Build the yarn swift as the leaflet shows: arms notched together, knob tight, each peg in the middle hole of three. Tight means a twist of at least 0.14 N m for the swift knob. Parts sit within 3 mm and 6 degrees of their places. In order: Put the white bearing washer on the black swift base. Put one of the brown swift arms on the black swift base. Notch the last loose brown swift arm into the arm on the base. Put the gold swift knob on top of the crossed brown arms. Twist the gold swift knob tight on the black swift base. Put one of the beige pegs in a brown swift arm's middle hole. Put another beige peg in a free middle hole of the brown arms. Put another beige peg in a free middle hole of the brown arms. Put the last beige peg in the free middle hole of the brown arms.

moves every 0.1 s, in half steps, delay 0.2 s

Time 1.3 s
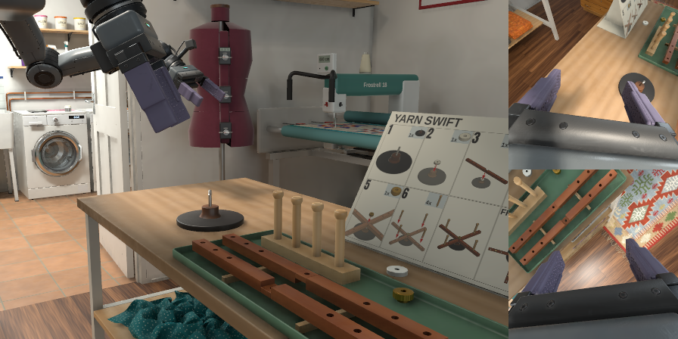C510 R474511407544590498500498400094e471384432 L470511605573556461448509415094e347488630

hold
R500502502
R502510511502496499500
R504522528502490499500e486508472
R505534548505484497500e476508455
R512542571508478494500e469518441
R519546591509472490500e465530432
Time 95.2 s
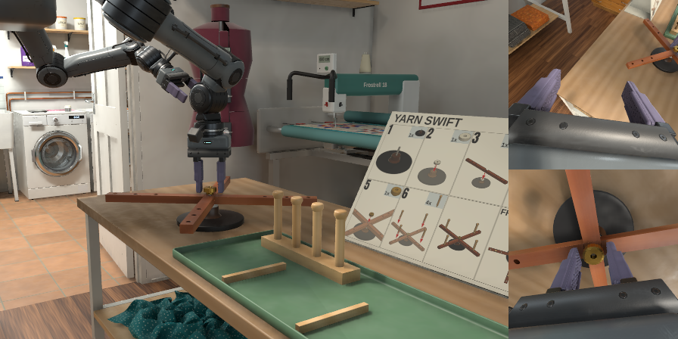C510 R472562546500600500400500499040e447467482 L452511666573556461448510415094e329489691

R500498500500398500500
R500500500500398500500
R500500500500400502500
R500500500500400500500
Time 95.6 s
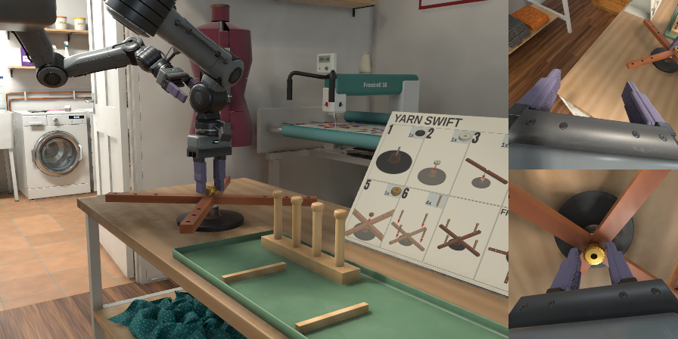C510 R472562546500600500430500429040e449464482 L452511666573556461448510415094e329489691

R500500500500398500500
R500500500500398500500
R502500500500398500500
R500500500500398500500
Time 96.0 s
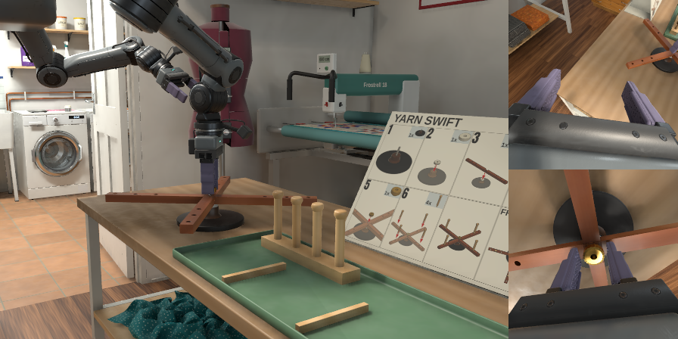C510 R472562546500600500499500400040e450463483 L452511666573556461448509415094e329489691

R500500500500398500500
R500500500502398500500
R500500500500398502500
R500500498500398500500
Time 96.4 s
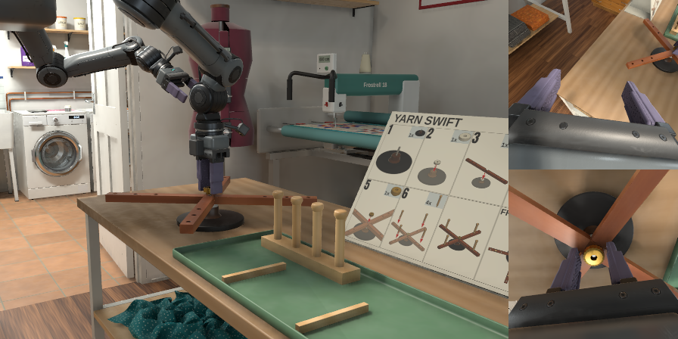C510 R472562546500600500570500428040e451461483 L452511666573556461448509415094e329489691

R500500500500398500500
R499500498500398500500
R500500502500398500500e509488504
R500500500500398500500
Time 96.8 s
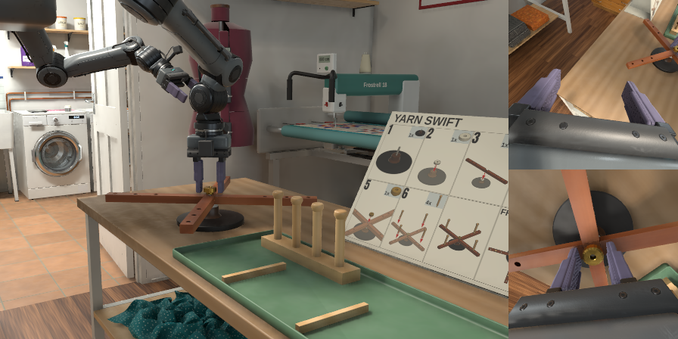C510 R472562546500600500600500498040e453459483 L452511666573556461448509415094e329489691

R502500500500414500500
R500502500500440502500
R500502500500466502500
R500500500500486500500
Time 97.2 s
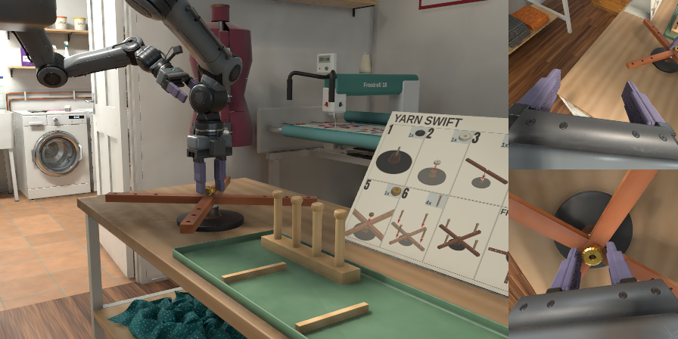C510 R472562546500600500579500562040e454457484 L452511666573556461448509415094e329489691

hold
R500500500
hold
hold
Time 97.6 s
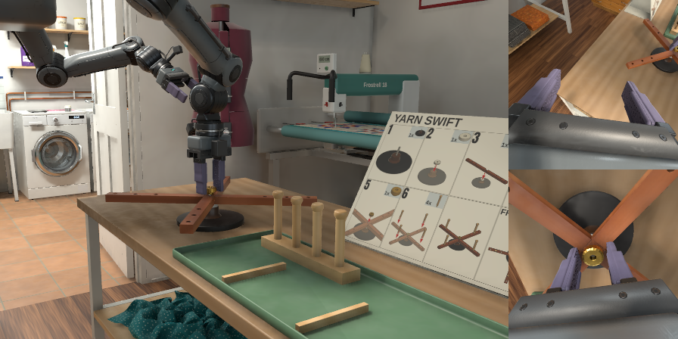C510 R472562546500600500572500570040e454457484 L452511666573556461448510415094e329489691

R500500500500500500460
hold
hold
hold
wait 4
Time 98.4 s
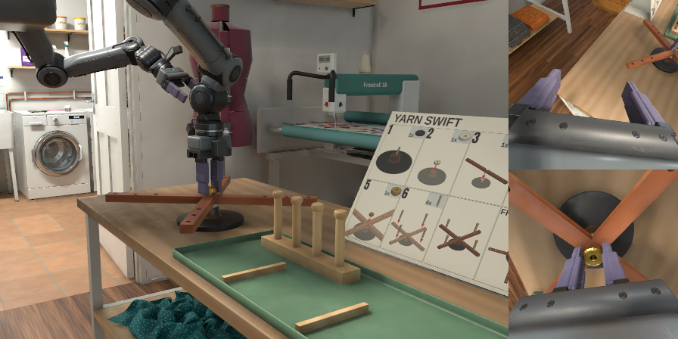C510 R472562546500600500572500570029e454457484 L452511666573556461448509415094e329489691

R502500500500508500500
R502500500500544500500
R502500500500584498500
R502500500500602498500
R502500500500604500500
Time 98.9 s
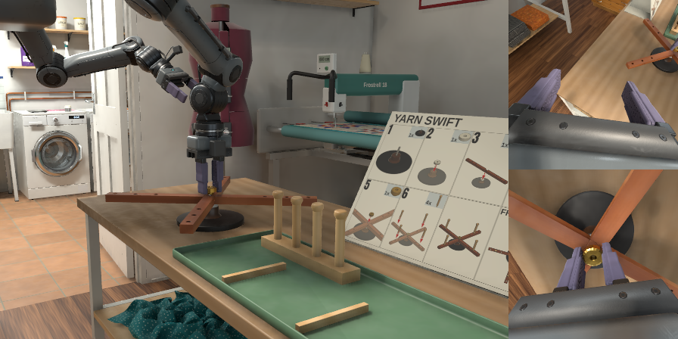C510 R472562546500600500586501551029e454457484 L452511666573556461448509415094e329489691

R502500500500604500500
R502500500500604498500
R502500500500604498500
R502500500500604500500
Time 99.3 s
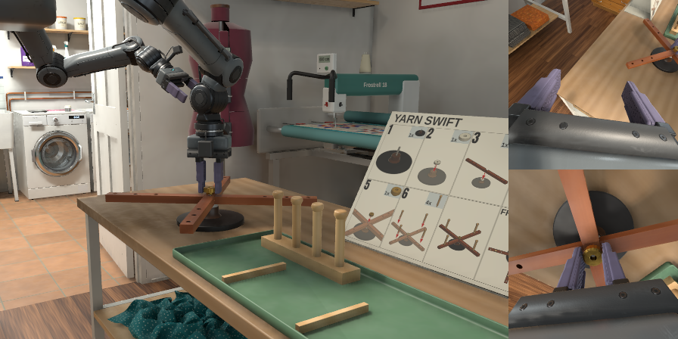C510 R472562546499600500597500475029e453459484 L452511666573556461448509415094e329489691

R502500500500606500500
R500500500498604500500
R500500500498604500500
R500498502500604500500
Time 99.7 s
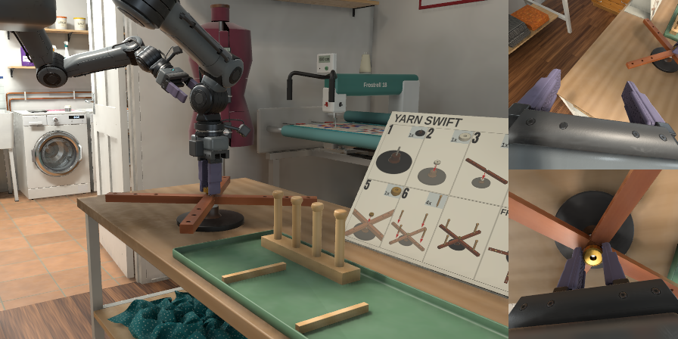C510 R472562546499600500549500413029e451461483 L452511666573556461448509415094e329489691

R500498502500606498500
R500498502498604500500
R500498502500604500500e500504502
R501498502500606500500
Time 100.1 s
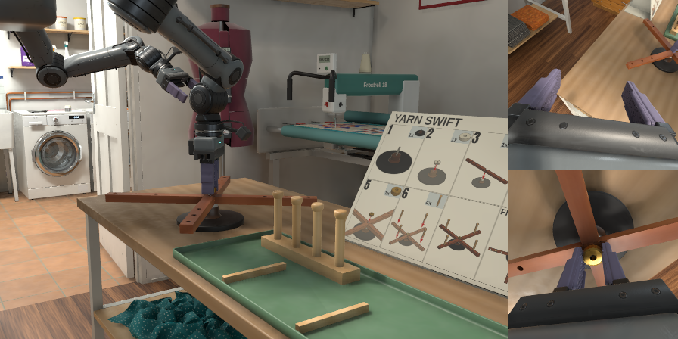C510 R472562546500600500472500404029e450463482 L452511666573556461448509415094e329489691

R501498502500604500500
R501498502500604500500
R501498502500604500500
R501498502500606500500
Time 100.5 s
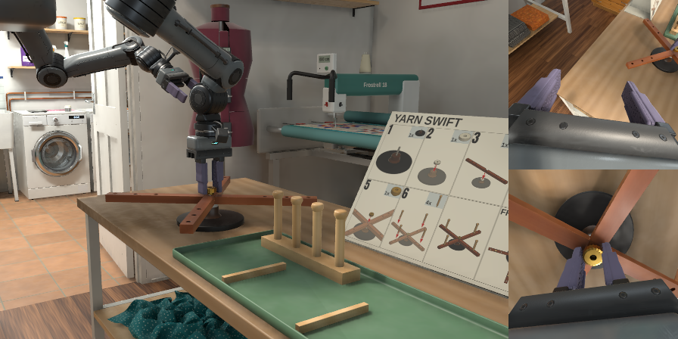C510 R472562546500600500412500452029e449464482 L452511666573556461448509415094e329489691

R501498502500604500500
R501498502500604500500
R501498502500606500500
R501498502500604500500
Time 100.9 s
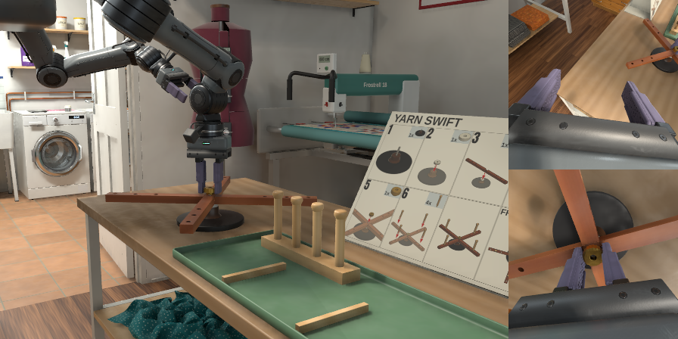C510 R472563546500600500404500529029e447467482 L452511666573556461448509415094e329489691

R501498502500604500500
R501498502500604498500
R501498502500604498500
R501498502500606500500
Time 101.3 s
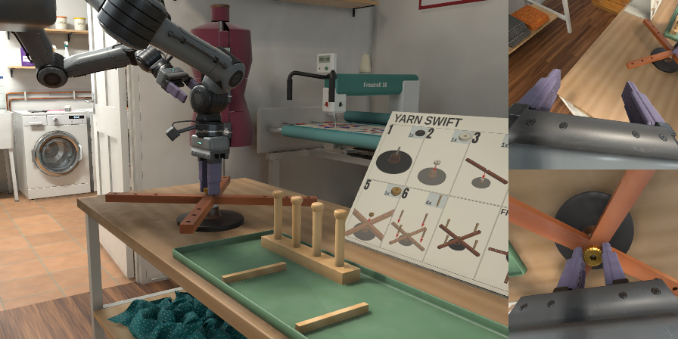C510 R472563546499600500454500589029e445470482 L452511666573556461448509415094e329489691

R501498502500606500500
R501498502500598500500
R501498502500560500500
R502498500500520498500
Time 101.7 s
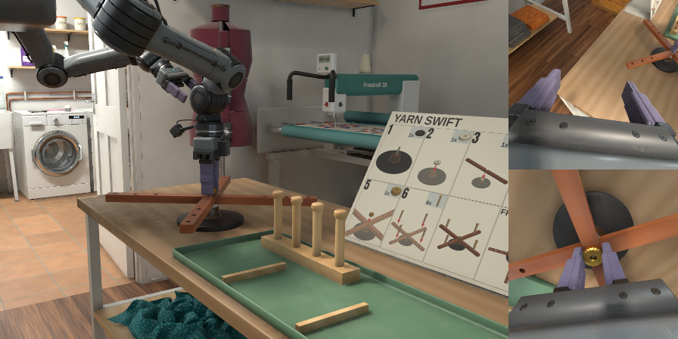C510 R472563546499600500531500595029e443473482 L452511666573556461448509415094e329489691

hold
R502498500500500500500
hold
R501498502500500500514
R501498502500500500512
